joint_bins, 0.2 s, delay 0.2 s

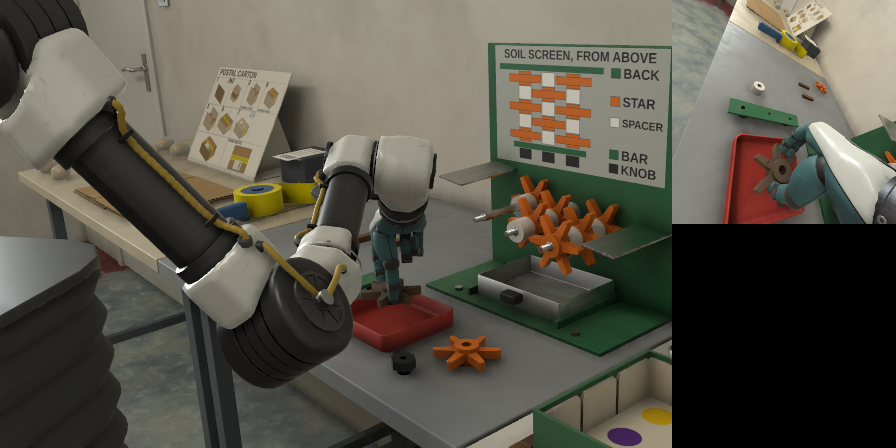R joints 10 35 104 47 -74 -16, 479 -349 63, 0 0 -100, 91 42 0, 40, tips 15 19 124, 23 74 125, 7 74 125, -10 42 56, -22 42 51. Torso joints 365. Base. Camera -494 -660 480, 89 35 -30, 34 -94 -8

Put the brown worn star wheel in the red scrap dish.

127 125 122 126 133 123 68 128 126 129 128 129 128 128 129 128 128 129 128 128 128 128 128 128 128 128
